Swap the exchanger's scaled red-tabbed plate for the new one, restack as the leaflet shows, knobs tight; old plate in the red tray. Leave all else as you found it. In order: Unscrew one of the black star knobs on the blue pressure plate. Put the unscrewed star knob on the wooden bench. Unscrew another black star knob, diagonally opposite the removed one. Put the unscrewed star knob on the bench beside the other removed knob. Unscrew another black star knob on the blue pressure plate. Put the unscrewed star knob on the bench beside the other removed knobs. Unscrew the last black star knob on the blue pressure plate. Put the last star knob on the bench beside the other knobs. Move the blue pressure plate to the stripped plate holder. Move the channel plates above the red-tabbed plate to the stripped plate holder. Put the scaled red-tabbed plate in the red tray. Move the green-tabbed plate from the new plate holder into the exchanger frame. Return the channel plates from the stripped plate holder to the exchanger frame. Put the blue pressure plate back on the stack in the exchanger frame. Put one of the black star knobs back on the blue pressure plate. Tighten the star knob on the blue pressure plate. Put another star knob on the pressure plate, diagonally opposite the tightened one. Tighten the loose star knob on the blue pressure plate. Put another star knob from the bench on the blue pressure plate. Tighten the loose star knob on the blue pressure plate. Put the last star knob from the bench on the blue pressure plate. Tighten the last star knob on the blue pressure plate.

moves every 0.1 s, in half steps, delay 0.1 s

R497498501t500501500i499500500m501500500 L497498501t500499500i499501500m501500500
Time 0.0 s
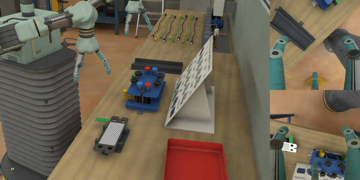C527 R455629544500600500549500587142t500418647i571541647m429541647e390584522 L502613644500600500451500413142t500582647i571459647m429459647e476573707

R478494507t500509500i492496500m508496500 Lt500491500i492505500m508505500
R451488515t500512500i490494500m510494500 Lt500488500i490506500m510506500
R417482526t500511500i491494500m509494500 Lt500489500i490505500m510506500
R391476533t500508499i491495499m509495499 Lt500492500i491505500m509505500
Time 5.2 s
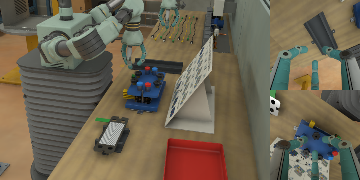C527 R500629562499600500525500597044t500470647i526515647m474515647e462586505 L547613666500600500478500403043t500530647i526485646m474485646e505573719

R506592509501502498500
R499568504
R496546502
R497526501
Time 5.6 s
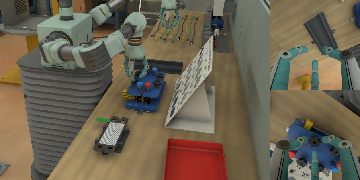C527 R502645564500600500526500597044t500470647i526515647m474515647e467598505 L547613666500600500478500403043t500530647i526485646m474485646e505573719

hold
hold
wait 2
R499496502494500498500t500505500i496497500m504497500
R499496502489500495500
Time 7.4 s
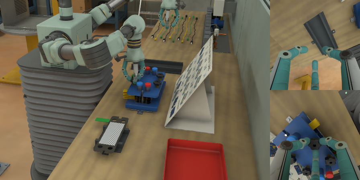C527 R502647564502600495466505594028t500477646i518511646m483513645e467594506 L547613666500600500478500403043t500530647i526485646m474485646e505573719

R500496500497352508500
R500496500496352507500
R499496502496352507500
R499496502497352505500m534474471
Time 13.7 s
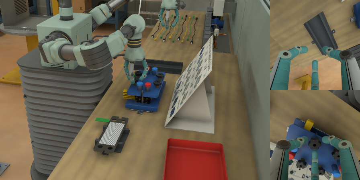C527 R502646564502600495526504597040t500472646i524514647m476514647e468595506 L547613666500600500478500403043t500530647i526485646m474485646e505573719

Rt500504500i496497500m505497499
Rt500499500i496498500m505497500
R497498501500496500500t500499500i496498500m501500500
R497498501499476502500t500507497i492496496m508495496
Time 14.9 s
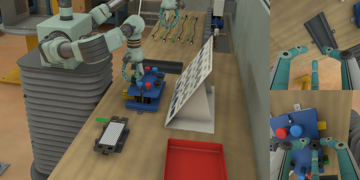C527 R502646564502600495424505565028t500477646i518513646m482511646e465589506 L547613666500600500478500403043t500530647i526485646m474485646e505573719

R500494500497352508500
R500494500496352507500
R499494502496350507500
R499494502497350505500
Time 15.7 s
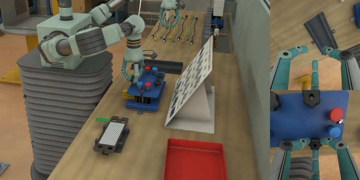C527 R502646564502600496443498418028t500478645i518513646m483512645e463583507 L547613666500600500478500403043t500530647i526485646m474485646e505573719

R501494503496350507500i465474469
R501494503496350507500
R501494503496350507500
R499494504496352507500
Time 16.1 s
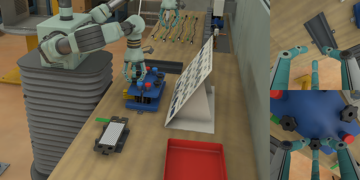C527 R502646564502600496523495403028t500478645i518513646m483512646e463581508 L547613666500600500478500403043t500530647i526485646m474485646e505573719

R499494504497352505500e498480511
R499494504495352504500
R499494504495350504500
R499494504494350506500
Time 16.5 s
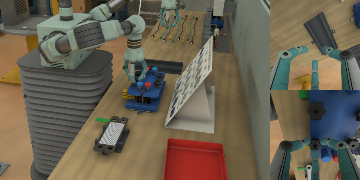C527 R502646564502600496587496452028t500478645i518513646m482512646e461578509 L547613666500600500478500403043t500530647i526485646m474485646e505573719

R498494503496358507500
R498494503497398505500
R498494503499442502500t500529483i466473469m537479470
hold
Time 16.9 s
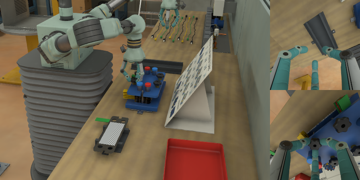C527 R502646564502600496598499522028t500478645i518513646m482511646e461577509 L547613666500600500478500403043t500530647i526485646m474485646e505573719

hold
hold
hold
R498490503t500516493i480485488m521488488
R498486503498506499500t500501500i499500500m501500500
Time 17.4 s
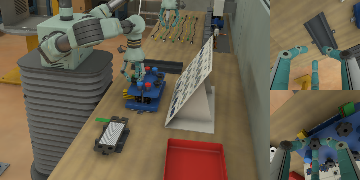C527 R502646564502600496596499527028t500477645i518513646m482512646e461577509 L547613666500600500478500403043t500530647i526485646m474485646e505573719

R498480503499526497500t500499500i501501500m499501500
R498476503499552497500t500498500i502501500m498501500
R496482502502588497500t500497499i503501499m498501499
R497490501503618495500m498501499
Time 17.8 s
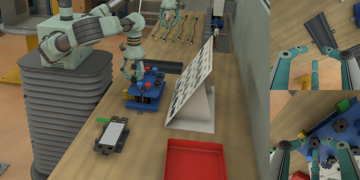C527 R502643564503600495600498504034t500474645i520514646m480513647e461575510 L547613666500600500478500403043t500530647i526485646m474485646e505573719

R498498499504638493500t500498500i504502500m495502500
R498498499503646492500t500499501i504501501
R497498501503648492500t500499501
R497498501503648492500t500498501e506508499
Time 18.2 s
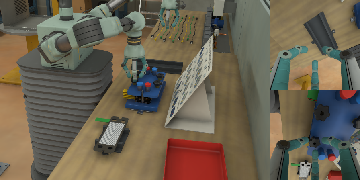C527 R502643564502600495573495432041t500472646i524515646m475515646e462577509 L547613666500600500478500403043t500530647i526485646m474485646e505573719

R497498501504648493500i501500500m499500500
R497498501504648493500i501500500m499500500
R497498501504648493500
R497498501503648492500
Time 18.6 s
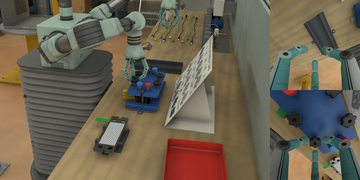C527 R502643564502600495499495400043t500470646i525515647m474515647e462579509 L547613666500600500478500403043t500530647i526485646m474485646e505573719

R497498501503648492500
R497498501503648492500
R497498501503648492500
R498498499503648492500
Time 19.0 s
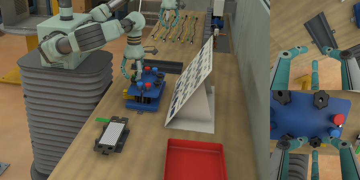C527 R502643564502600495425498434044t500470646i525515647m474515647e463582508 L547613666500600500478500403043t500530647i526485646m474485646e505573719

R498498499503650492500e507514497
R498498499504650493500
R497498501504650493500
R497498501503648492500
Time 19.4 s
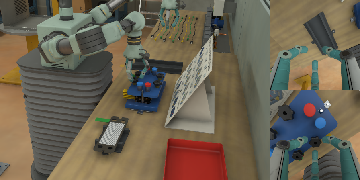C527 R502643564502600495401503512044t500470646i525515647m474515647e464584507 L547613666500600500478500403043t500530647i526485646m474485646e505573719

R497498501503648492500
R497498501503648492500
R497502501503648492500
R497504501504648493500
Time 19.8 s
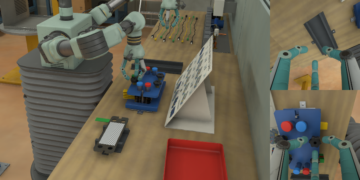C527 R502643564502600495442505581044t500470646i525515647m474515647e465588507 L547613666500600500478500403043t500530647i526485646m474485646e505573719

R498512499504648493500
R498514499504640493500
R498512499502602494500
R497506501501558496500e504508501
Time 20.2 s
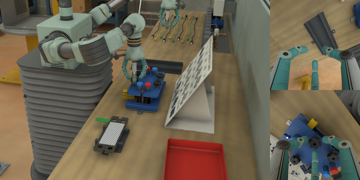C527 R502646564502600495516504599044t500470646i526515647m474515647e467593506 L547613666500600500478500403043t500530647i526485646m474485646e505573719

hold
hold
hold
hold
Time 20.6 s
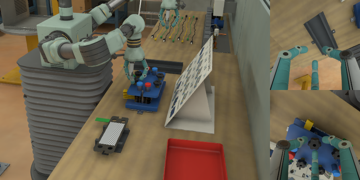C527 R502646564503600495526504597044t500470646i526515647m474515647e467592506 L547613666500600500478500403043t500530647i526485646m474485646e505573719

R498498499501498503500t500504500i496497500m504497500
hold
Rt500504500i496497500m504498500
Rt500504500i496497500m504498500
Rt500504500i496498500m504498500
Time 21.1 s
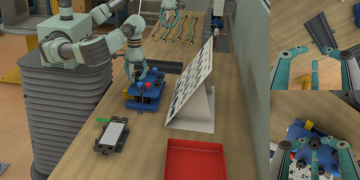C527 R502646564502600495525504597033t500475647i521512647m479512647e467592506 L547613666500600500478500403043t500530647i526485646m474485646e505573719

R497498501500496500500t500499500i498499500m504498500
R497498501499476502500t500506498i492495497m508496497
R497498501499450502500t500519491i477486486m523487486
R497498501499412504500t500531483i465479473m535480473
R497496501499382504500t500532481i463478469m538479469
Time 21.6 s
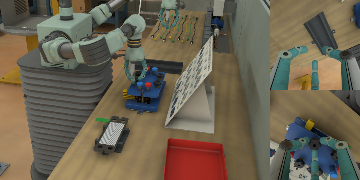C527 R502646564501600495509505599029t500476646i519511646m481510646e466592506 L547613666500600500478500403043t500530647i526485646m474485646e505573719

R499496502498362506500i464478470m537480470
R499494502498356506500
R499494502497352505500
R499494502498352506500m537480471
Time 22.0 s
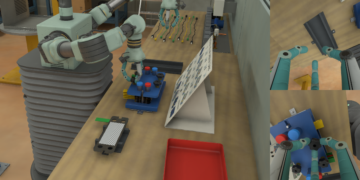C527 R502646564501600496439504579028t500477645i518511646m481510645e465588506 L547613666500600500478500403043t500530647i526485646m474485646e505573719

R499494502497350505500
R499494502497352508500
R499494502496352507500
R499494502496352507500
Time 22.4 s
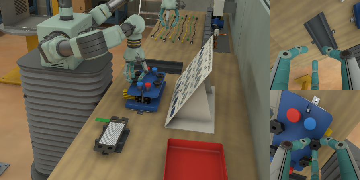C527 R502646564502600496400502508028t500478645i518512646m481510645e464585507 L547613666500600500478500403043t500530647i526485646m474485646e505573719

R499494502497350508500
R498494503498350506500i464476469m537480471
R498494503497350508500
R498494503497352505500
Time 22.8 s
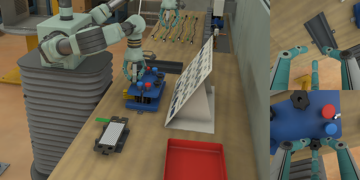C527 R502646564501600496428498431028t500478645i519512646m482511645e463583507 L547613666500600500478500403043t500530647i526485646m474485646e505573719

R499494502497352505500
R499494502497352505500t500529484
R499494502496350507500e498480511
R499494502496350507500
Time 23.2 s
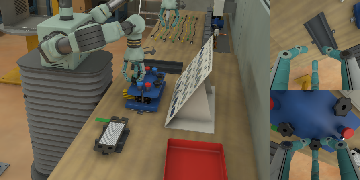C527 R502646564502600496502496400028t500479645i519512646m481511646e462581508 L547613666500600500478500403043t500530647i526485646m474485646e505573719

R498494503496350507500
R498494503497352508500
R499494502498352506500
R499494502498352506500
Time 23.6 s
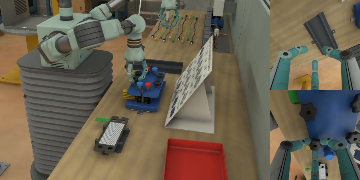C527 R502646564501600496576496435028t500479645i518512646m481511646e462578509 L547613666500600500478500403043t500530647i526485646m474485646e505573719

R499494502497352505500t500528484i465475469m538479469
R498494503497358505500
R498494503498398503500
R498494503499442502500
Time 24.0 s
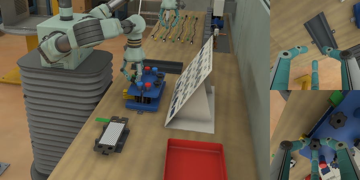C527 R502646564501600496599499511028t500478645i518512646m481511646e461577509 L547613666500600500478500403043t500530647i526485646m474485646e505573719

hold
hold
hold
hold
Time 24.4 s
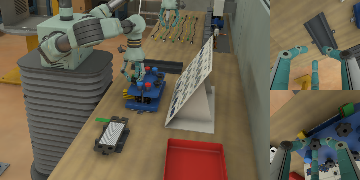C527 R502646564501600496596500527028t500478645i518512646m481511646e461577509 L547613666500600500478500403043t500530647i526485646m474485646e505573719

R499490502t500516493i480486488m522489488
R499486502498506499500t500501500i499500500m501500500
R499480502498524499500t500499500i501501500m499501500
R499476502499550497500t500498500i502501500m498501500
R497482501501588496500t500498499i502501499m498501499e499492504
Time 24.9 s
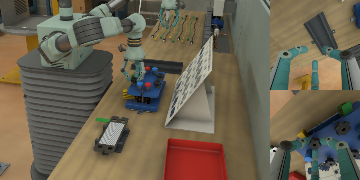C527 R502644564502600495598499521033t500475646i520513646m479512647e461576510 L547613666500600500478500403043t500530647i526485646m474485646e505573719

R497490501502618494500t500498499i503501499m497501499
R496498499502638494500t500498500i504502500m496502500
R497498501503646492500t500498501i504502501
R497498501503648492500t500498501i503501501m498502501
